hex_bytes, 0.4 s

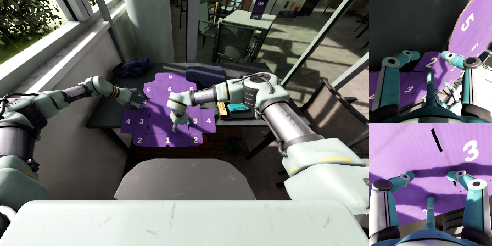R -25 582 411, 0 97 25, 51 21 -84, 74, tips 0 -45 147, 40 23 146, -38 22 146. L -274 547 546, 51 78 35, 26 -53 81, 51, tips 0 34 147, 29 -17 147, -29 -17 147. Base. Camera 1400, 0 81 58, 100 0 0

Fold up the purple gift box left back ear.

8008008008008008007B98008008007F27FB80E8008008006578C876884B870803A3F800800800800800800800800800800800800
